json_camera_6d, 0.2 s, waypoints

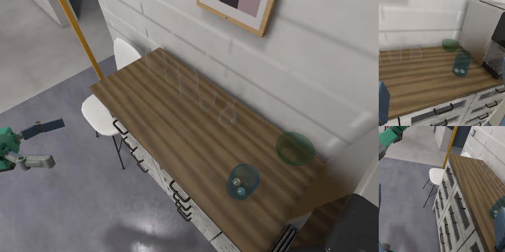R 16 456 114, -51 -58 63, 84 -48 24, 116. L -270 27 412, 94 -16 32, 35 53 -77, 116. Base. Camera 698, -1 -55 -84
{"right": {"position": [0.016, 0.456, 0.114], "rotation": [-0.170, -0.656, -0.735, 0.842, -0.485, 0.238], "gripper": 0.116}, "left": {"position": [-0.270, 0.027, 0.412], "rotation": [0.043, -0.834, -0.550, 0.352, 0.527, -0.773], "gripper": 0.116}, "base": [0.000, 0.000, 0.000]}

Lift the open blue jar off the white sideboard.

{"right": {"position": [0.015, 0.456, 0.113], "rotation": [-0.170, -0.655, -0.736, 0.841, -0.485, 0.238], "gripper": 0.116}, "left": {"position": [-0.270, 0.027, 0.411], "rotation": [0.043, -0.834, -0.550, 0.352, 0.528, -0.773], "gripper": 0.116}, "base": [0.012, 0.000, 0.000]}
